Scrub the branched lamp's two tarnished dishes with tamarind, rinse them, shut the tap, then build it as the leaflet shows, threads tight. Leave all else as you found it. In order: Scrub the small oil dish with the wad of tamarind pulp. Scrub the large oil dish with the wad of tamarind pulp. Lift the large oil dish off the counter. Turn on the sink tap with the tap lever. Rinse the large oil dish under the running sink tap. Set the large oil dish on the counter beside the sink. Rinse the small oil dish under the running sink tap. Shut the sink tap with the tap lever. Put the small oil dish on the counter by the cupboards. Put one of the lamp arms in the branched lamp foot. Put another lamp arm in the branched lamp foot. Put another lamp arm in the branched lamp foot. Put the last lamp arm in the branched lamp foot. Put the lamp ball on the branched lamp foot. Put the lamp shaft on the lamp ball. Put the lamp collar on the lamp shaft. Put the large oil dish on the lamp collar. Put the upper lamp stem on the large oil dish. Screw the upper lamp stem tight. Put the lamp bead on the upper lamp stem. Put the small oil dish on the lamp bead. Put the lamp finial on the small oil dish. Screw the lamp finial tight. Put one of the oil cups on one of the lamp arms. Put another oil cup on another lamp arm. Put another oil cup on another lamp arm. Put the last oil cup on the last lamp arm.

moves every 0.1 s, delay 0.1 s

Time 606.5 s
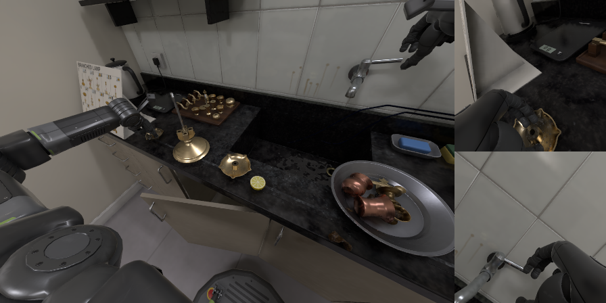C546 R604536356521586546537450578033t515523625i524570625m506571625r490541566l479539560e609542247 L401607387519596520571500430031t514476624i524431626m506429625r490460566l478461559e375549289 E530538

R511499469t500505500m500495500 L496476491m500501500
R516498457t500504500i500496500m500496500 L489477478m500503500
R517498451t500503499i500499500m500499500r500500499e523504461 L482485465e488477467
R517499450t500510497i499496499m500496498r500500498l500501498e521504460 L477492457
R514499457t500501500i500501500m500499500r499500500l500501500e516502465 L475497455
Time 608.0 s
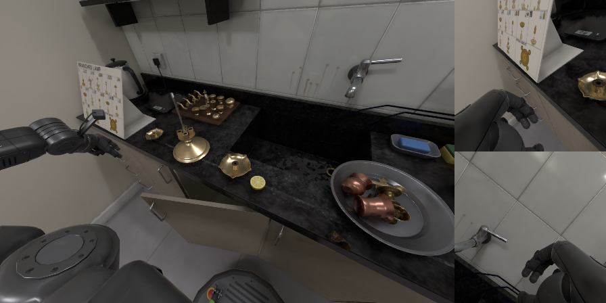C546 R613536328521586546537450578020t515530624i524565626m506564625r490540566l479539559e622546224 L380599350520596520571500430030t514476624i524431626m506431626r490460566l478461559e370527250 E530538

hold
hold
R502500499
R502500500
hold
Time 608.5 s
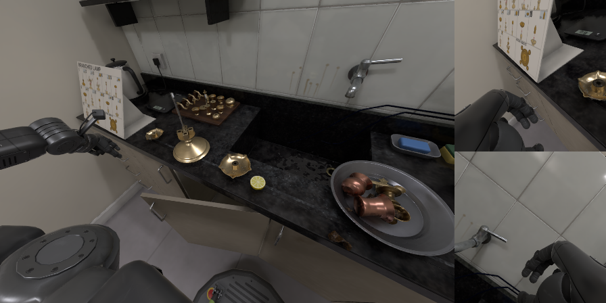C546 R614536328521586546537450578020t515530624i524565626m506564625r490540566l479539559e622546224 L380599350520596520571500430030t514476624i524431626m506431626r490460566l478461559e370527251 E530538

hold
hold
R501498499 L500497499
R501493498e498500503 L500492499e499493500
R500485497e496497504 L500486499e498485500
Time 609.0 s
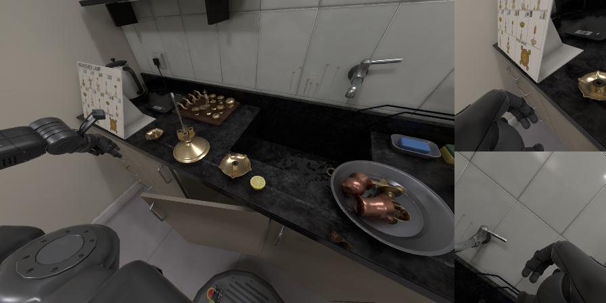C546 R614536328521586546537450578020t515530624i524565626m506564625r490540566l479539559e622547224 L380599350520596520571500430030t514476624i524431626m506431626r490460566l478461559e370527251 E530538

R500479497e494492504 L500480499e497478501
R500475498e493487504 L500476498501500500500e497476501
R500471499500500499500e492484505 L501471499e497474499
R501472499e492483504 L501471499e497475499
R502476499e493483502 L501474500e496477501
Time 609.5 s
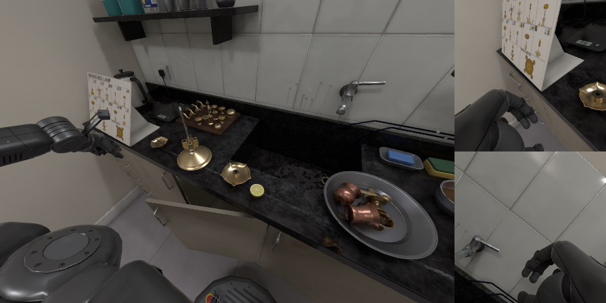C543 R617535333522586546537449578020t515530624i524565626m506564625r490540566l479539559e622552232 L384599356520596521571500430030t514476624i524431626m506431626r490460566l478461559e372527257 E530538

R502478499e494482500 L501476500e495478501
R501477499e494481500 L501477499e496478502
R501478500e494482501 L501476499e496478501
R501477500e494481501 L501475499e497477501
R502476500e494480501 L501475500e497477501
